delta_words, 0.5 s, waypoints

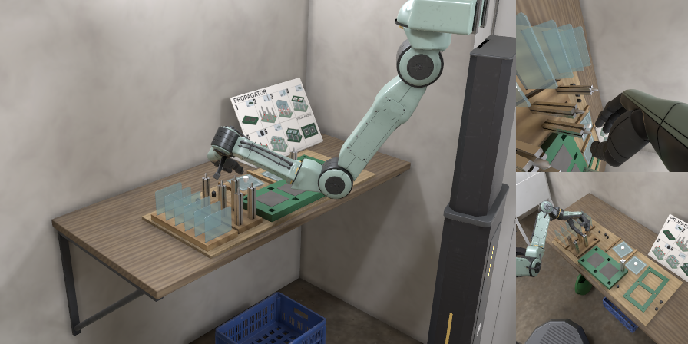R -76 867 1940, 50 71 50, -71 0 71, 27, tips 20 33 148, 31 79 150, 8 80 149, -14 49 80. Base. Camera 1913, 0 41 91, 100 0 0

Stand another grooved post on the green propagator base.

R left 4 down 51 near 4 tipaway 0 open 1t500500500i500499500r500500499
